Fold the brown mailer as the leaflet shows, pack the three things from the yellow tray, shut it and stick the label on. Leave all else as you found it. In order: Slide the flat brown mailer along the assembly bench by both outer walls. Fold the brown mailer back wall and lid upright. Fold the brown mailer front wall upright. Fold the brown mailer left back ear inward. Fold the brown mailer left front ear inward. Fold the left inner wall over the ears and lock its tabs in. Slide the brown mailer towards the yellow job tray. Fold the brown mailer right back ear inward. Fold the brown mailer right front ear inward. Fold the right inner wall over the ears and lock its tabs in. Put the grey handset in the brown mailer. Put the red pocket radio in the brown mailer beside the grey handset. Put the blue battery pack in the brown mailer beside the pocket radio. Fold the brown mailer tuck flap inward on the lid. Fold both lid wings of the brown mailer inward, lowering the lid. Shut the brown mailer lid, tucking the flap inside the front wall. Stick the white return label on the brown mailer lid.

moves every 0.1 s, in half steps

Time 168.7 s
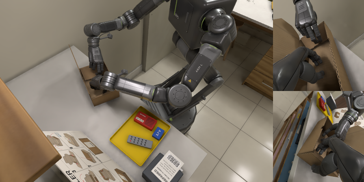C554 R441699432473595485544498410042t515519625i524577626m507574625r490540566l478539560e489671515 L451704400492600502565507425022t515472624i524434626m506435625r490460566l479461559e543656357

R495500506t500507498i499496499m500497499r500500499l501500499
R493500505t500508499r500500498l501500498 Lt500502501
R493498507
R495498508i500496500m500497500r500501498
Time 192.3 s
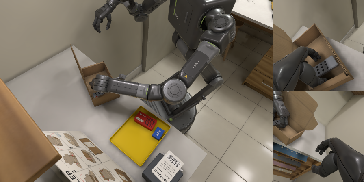C554 R449665481484598486423479440041t515519624i524575625m506575625r490540566l479539559e505678547 L454704396500600500546500411069t515498625i524414626m507414626r490459561l478460555e537650358

Lt501522497i500486500m500485500r500500504l500500503
Lt501516497r500500502l500500502
Lt500508498r500500502
Lt500502499
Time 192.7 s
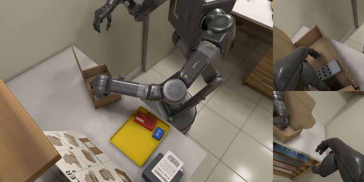C554 R449665481484598486423479440041t515519624i524575625m506575625r490540566l479539559e505678547 L454704396500600500546500411096t516516622i524402626m507402626r490459565l478460558e537650358

L502496500t500495502l501500501
L502494500t499491503r500501501
L502478500t499490503
L502452500t500493501l500501501
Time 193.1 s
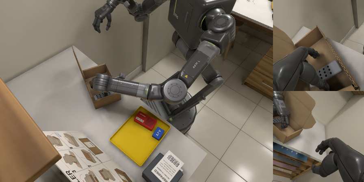C554 R449665481484598486423479440041t515519624i524575625m506575625r490540566l479539559e505678547 L454701396500600500546500411090t515507625i524402626m507402626r490460566l479460559e537649357

L500424500t500496500
L502402500
L507398495500492500500
L518408484500480500500e518458466
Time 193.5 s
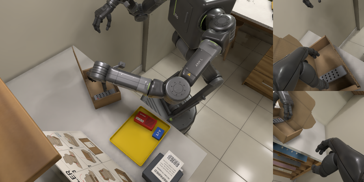C554 R449665481484598486423479440041t515519624i524575625m506575625r490540566l479539559e505678547 L454682396499600500549500413088t515504624i524402626m507402626r490460566l478461560e537642354

L527438473500470498500e537468460
L532466467500464500500
L534488465500462500500
L534492465502460500500
